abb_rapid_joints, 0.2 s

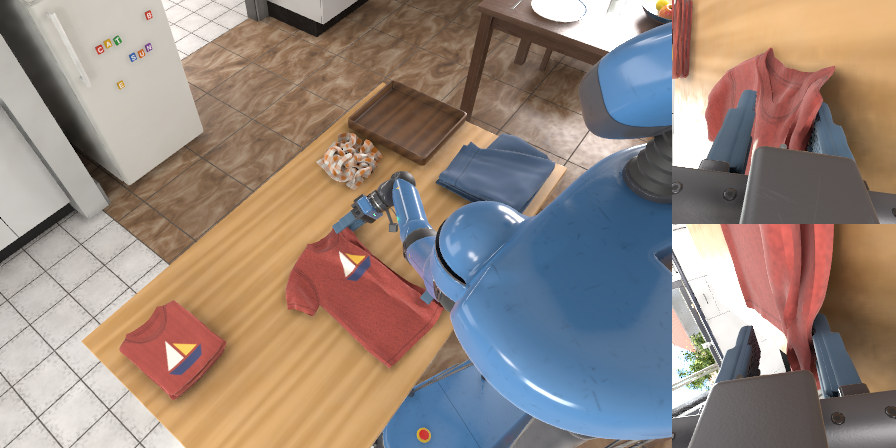R joints -24 -11 102 60 -85 5, 282 83 42, -26 83 -50, 14 -48 -87, 46. L joints -24 36 39 -54 -97 35, 596 183 42, 8 84 -54, 17 -55 -82, 46. Torso joints 703. Base. Camera -169 560 1213, 54 -25 -80, -45 -89 -2
T_ROB_R: MoveAbsJ [-23.7,-11.3,102.5,59.8,-85.3,4.5], vmax, fine, tool0;
T_ROB_R: g_MoveTo 45.5;
T_ROB_L: MoveAbsJ [-23.7,36.5,39.2,-53.7,-96.8,35.0], vmax, fine, tool0;
T_ROB_L: g_MoveTo 45.5;
Set_torso [703.2];
Set_base [0.0,0.0,0.0];

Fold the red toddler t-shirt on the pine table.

T_ROB_R: MoveAbsJ [-23.7,-11.3,102.4,59.8,-85.3,4.5], vmax, fine, tool0;
T_ROB_L: MoveAbsJ [-23.9,36.6,38.9,-53.7,-96.8,35.2], vmax, fine, tool0;
Set_base [0.0,-0.1,0.0];
